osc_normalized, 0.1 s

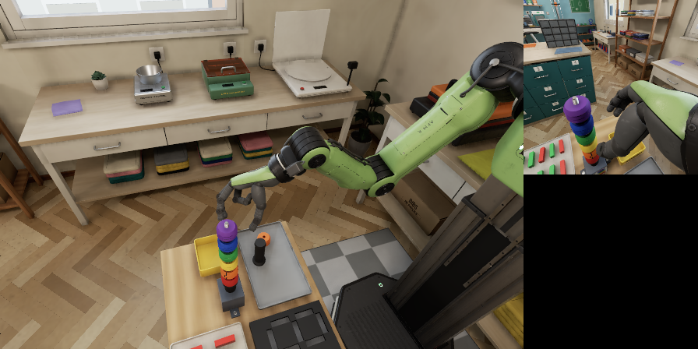R 646 -206 289, 39 38 -84, 69 -72 0, 58, tips 15 10 124, 24 83 125, 6 83 125, -10 41 66. Base. Camera 772 172 815, -31 -65 -69, -92 38 5

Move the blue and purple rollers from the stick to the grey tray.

[0.046, 0.051, -0.003, 0.018, -0.015, 0.024, -0.07, 0.000, 0.012, 0.000, 0.000, 0.000, 0.000, 0.000, 0.006, 0.000, 0.000, 0.000, 0.000, 0.000, 0.000, 0.000]
